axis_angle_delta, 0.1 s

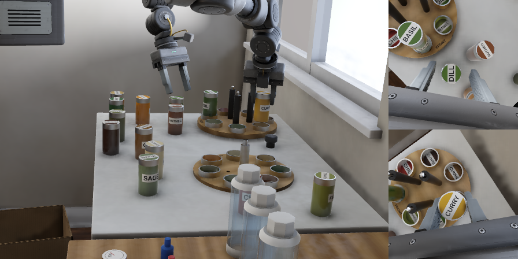R 717 -65 107, 23 37 -90, 84 -54 0, 43. L 504 78 114, 17 -40 -90, -91 -40 0, 64. Camera -64 -1497 514, 35 89 -30, 93 -36 5

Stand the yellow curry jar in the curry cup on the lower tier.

right position: 0.1 -0.1 -0.1; rotation: -0.24 -0.69 -0.69 0.2; gripper: 3.5
left position: 0.0 0.0 0.0
